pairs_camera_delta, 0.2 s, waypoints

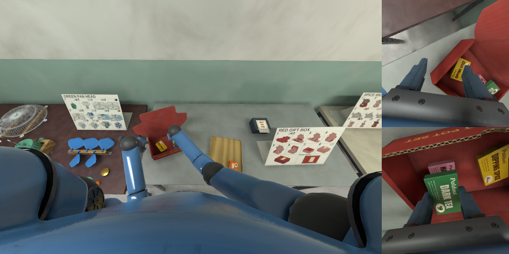R -118 79 938, -12 24 96, -93 30 -19, 51. L -311 130 818, -9 23 97, 56 -79 24, 69. Base. Camera 911, 0 -54 -84

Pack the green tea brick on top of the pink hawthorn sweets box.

R: position x=+0 y=+14 z=+20 rotation rx=+0.1 ry=-0.1 rz=+0.0 grip=-10 | L: position x=+0 y=+0 z=+0 | base forward=+0 left=+0 turn_left=+0.0
